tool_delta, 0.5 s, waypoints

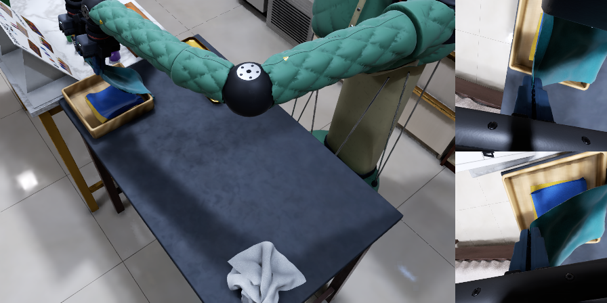R -452 884 1024, -14 97 -20, 78 23 59, 3. L -385 881 937, -22 97 -9, 77 23 60, 2. Base. Camera 1104, 0 81 58, 100 0 0

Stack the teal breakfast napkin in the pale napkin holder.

R502437539511500499503 L497436539510500500500 B500500500
